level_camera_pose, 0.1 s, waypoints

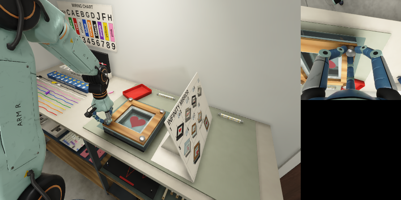R -203 512 494, 1 100 0, -63 1 78, 20, tips 0 -19 147, 15 10 146, -15 7 146. Base. Camera 1445, 2 61 79, 100 -3 0
R449628373501600500437501578020t500500500i500500500m500500500 B500500500

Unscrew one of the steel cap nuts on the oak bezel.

R448628373501600499408501538005t500516492i486485491m521493489 B500501500
